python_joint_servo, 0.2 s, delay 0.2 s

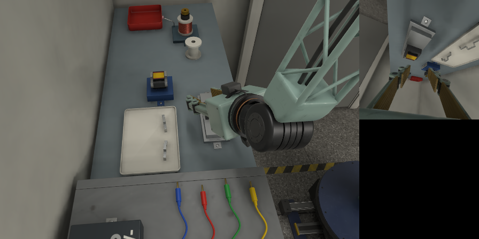R joints -9 52 116 91 -53 -16, 790 -148 115, 25 -77 -59, 95 31 0, 65. Torso joints 167. Base. Camera 883 379 696, -2 -62 -79, -100 7 -2
arm.servo_j([-0.163, 0.900, 2.020, 1.583, -0.924, -0.277])
arm.gripper.move(0.065)
torso.move(0.167)
base.move(0.000, 0.000, 0.000)

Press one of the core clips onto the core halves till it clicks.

arm.servo_j([-0.134, 0.873, 2.155, 1.012, -0.849, -0.125])
arm.gripper.move(0.032)
